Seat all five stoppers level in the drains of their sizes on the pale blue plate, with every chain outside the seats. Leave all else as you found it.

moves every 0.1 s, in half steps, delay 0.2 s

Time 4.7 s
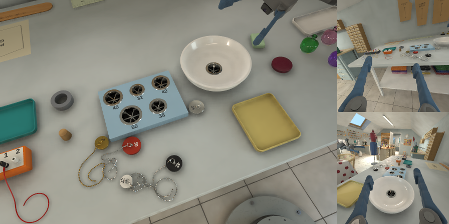C560 R539603377420507440440476577124e661602371 L476606203444507583579535550124e587602112

hold
R497498493501500497500
R490496482503500492472
R479496461507500482500
R468500438511500471460
R458510418514502463469
R452522405516502458460
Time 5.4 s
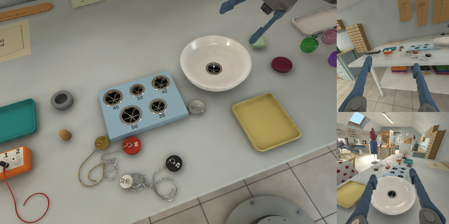C560 R537602373421513440439478576090e662599373 L476606203444507583579535550124e587602112

R447532399517504455468
R445540395519504454460
R454540405517504460467
R465536426515504469500
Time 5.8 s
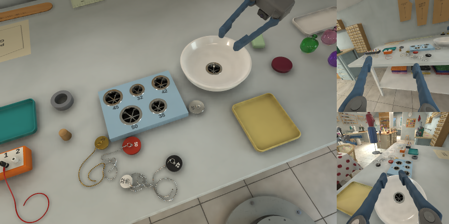C560 R529606358426536443435486575028e658585383 L476606203444507583579535550124e587602112

R476532445511504475500
R479530457509504481500e446432530
R481528462507504482500e449474518
R479534457509504481500e447534504
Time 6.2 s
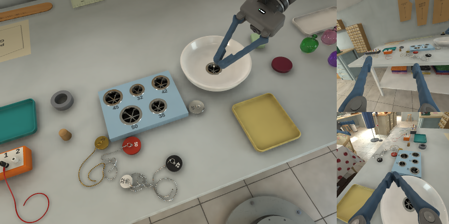C560 R523612346433553448435492575000e648569391 L476606203444507583579535550124e587602112

R473546444512504473500e426590491
R462560429515506469500e400614481
R458574424518506466500
R457582427519508468500
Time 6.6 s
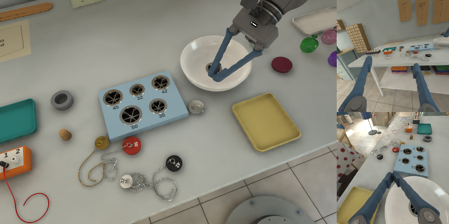C560 R519618338440563452435496576000e637579390 L476606203444507583579535550124e587602112

R467576445516506476500e404558476
R479562463511504484500
R489538481
R496520491
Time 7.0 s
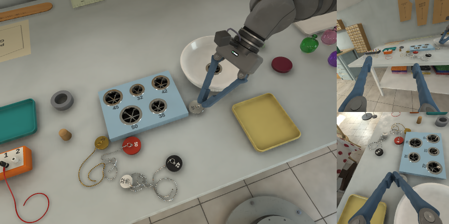C560 R513630328450576459438500578000e621591386 L476606203444507583579535550124e587602112

R498508496
hold
hold
R494510511
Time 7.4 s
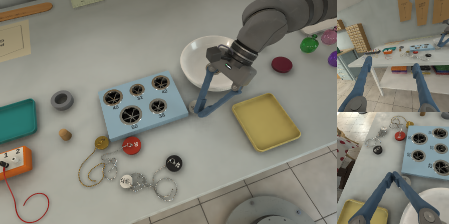C560 R512634326451578461438500578000e620592386 L476606203444507583579535550124e587602112

R489520520
R488524523
R490522517
R494518511
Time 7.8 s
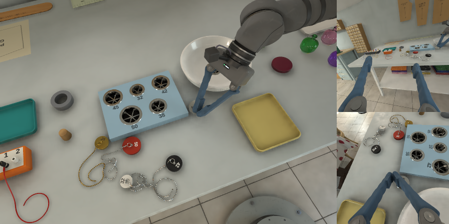C560 R511636328451578461438500578000e620593386 L476606203444507583579535550124e587602112

R497514503
R501512497
R505508491
R511504484
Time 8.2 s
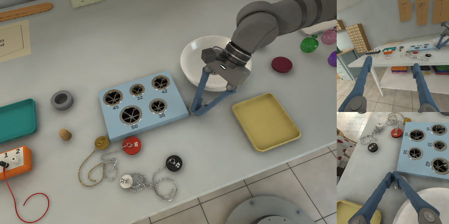C560 R510639329451578461438500578000e620593385 L476606203444507583579535550124e587602112

R516504476
R519504470
R520504467
R522504466
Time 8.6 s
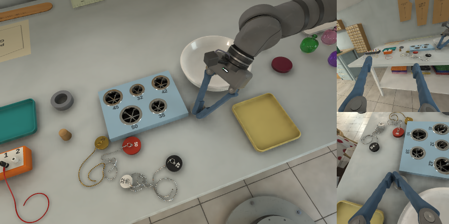C560 R512639327451578461438500578000e621594385 L476606203444507583579535550124e587602112

R522504466
R522504466
R520504467
R518504472
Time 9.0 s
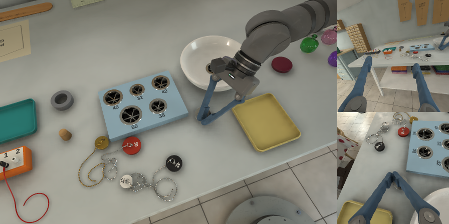C560 R515639322451578461438500579000e622594385 L476606203444507583579535550124e587602112

R515502478
R511498484
R507492490499500498510
R503480497498502501500
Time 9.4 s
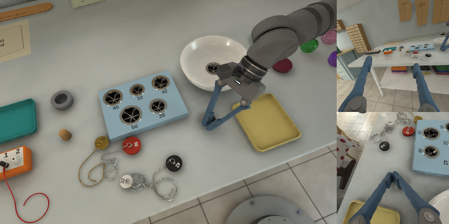C560 R518639318451578461438500578000e622595384 L476606203444507583579535550124e587602112

R498470505495506504540
R496470517492514512540
R496474526488522518540
R495480528487522519540
